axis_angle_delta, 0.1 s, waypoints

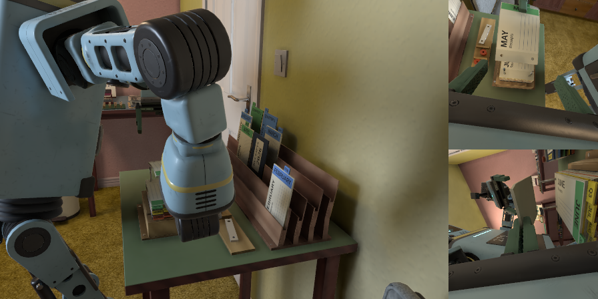R 173 -329 170, 41 91 6, 4 5 -100, 3. L 256 -144 225, -38 -64 -67, -86 51 0, 110. Base. Camera -246 -952 470, 64 70 -31, 74 -67 2

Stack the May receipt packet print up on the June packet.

right position: -0.1 0.3 -0.5; rotation: 0.83 0.12 -0.54 1.1; gripper: 0.0
left position: 0.0 0.0 -0.1; rotation: -0.49 0.32 0.81 0.3
base: 0.0 0.0 0.0
